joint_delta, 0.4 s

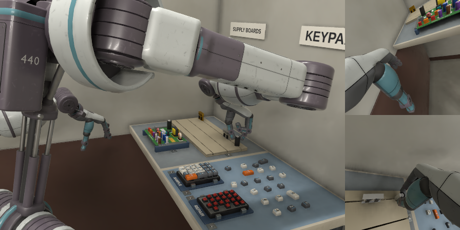R joints 85 40 -90 102 43 -104 127, 694 -216 59, 0 -1 -100, 42 -91 1, 6, tips 21 38 153, 24 76 156, 9 54 92. L joints -14 37 6 135 20 -65 22, 425 338 -13, 5 2 -100, -100 2 -5, 119, tips 21 14 152, 30 -130 154, 6 -130 154. Torso joints 533. Base. Camera -410 -621 528, 79 52 -32, 56 -83 2

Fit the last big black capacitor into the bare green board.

R504502502505501497495494t501509497i501490497m500499496 Li500500500m500500500
